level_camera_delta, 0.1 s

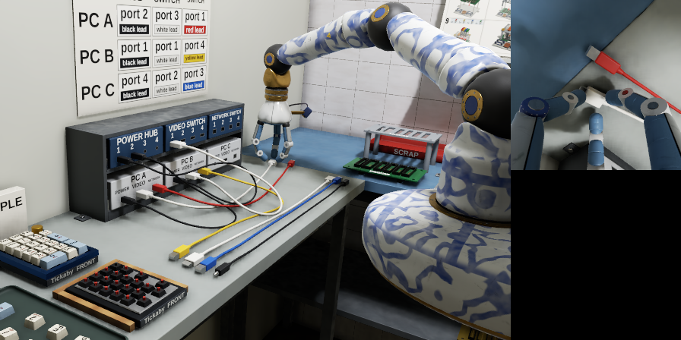R 67 357 1307, 1 100 -1, -22 0 -97, 28, tips 0 -22 147, 19 11 146, -18 11 147. Base. Camera 383, 2 29 96, 100 -6 0

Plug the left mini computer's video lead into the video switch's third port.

R501507501500501500499i499499500m500499500
